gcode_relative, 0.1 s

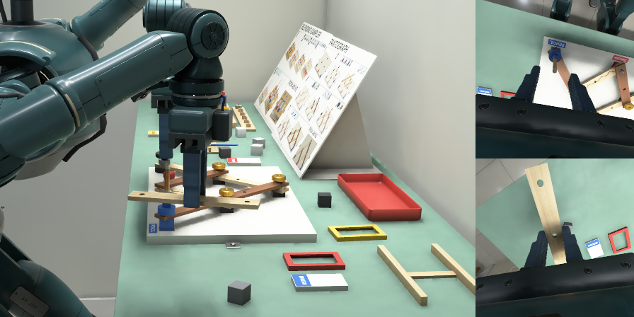R 307 -411 139, -1 -1 -100, 25 97 -1, 24. L 272 -148 140, 0 -1 -100, 0 100 -1, 46. Base. Camera 260 -1401 442, 10 96 -25, 100 -10 2

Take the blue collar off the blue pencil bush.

T1 G91 G1 X0.0 Y0.0 Z0.0 A0.0 B0.0 C0.0 S18.6
T2 G91 G1 X0.5 Y-0.1 Z-11.6
